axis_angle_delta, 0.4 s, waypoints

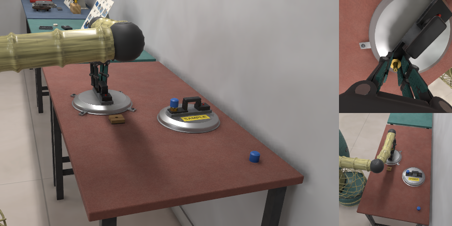R 673 145 71, 0 0 -100, -97 -25 0, 23. Camera 130 -1344 605, 48 79 -39, 87 -49 7

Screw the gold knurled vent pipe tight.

position: 0.0 0.1 -0.1; gripper: 3.8
